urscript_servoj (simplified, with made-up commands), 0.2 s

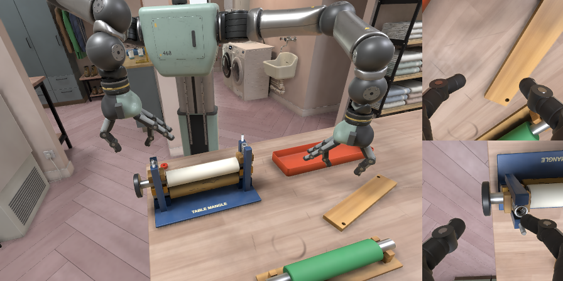R joints 116 6 -120 76 -71 32 45, 597 -39 241, -1 -1 -100, -39 92 0, 59, tips 0 -39 145, 23 103 129, 0 38 146, -23 102 129. L joints 102 67 -114 77 -77 7 -19, 518 549 123, 1 1 -100, 48 88 1, 57, tips 0 38 145, 23 -100 132, 0 -37 146, -23 -99 132. Torso joints 854. Base. Camera 1071 243 544, -85 -12 -52, -11 99 -5
right: servoj([2.0220, 0.1026, -2.0890, 1.3234, -1.2328, 0.5527, 0.7914])
right: rq_move(135)
right: set_thumb([0.000, -0.039, 0.145])
right: set_index([0.023, 0.103, 0.129])
right: set_middle([0.000, 0.038, 0.146])
right: set_ring([-0.023, 0.102, 0.129])
left: servoj([1.7788, 1.1670, -1.9952, 1.3433, -1.3512, 0.1207, -0.3231])
left: rq_move(139)
left: set_thumb([0.000, 0.038, 0.145])
left: set_index([0.023, -0.100, 0.132])
left: set_middle([0.000, -0.037, 0.146])
left: set_ring([-0.023, -0.099, 0.132])
set_torso([0.854])
set_base([0.000, 0.000, 0.0000])

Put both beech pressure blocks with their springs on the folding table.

right: servoj([2.0021, 0.0436, -2.0673, 1.3008, -1.2271, 0.5468, 0.8385])
right: set_middle([0.000, 0.037, 0.146])
right: set_ring([-0.023, 0.102, 0.130])
left: servoj([1.8938, 1.1570, -2.0661, 1.5111, -1.3764, 0.1372, 0.0605])
left: rq_move(132)
left: set_thumb([0.000, 0.040, 0.145])
left: set_index([0.023, -0.103, 0.129])
left: set_middle([0.000, -0.038, 0.146])
left: set_ring([-0.023, -0.103, 0.128])
set_torso([0.856])
set_base([0.000, 0.000, 0.0003])
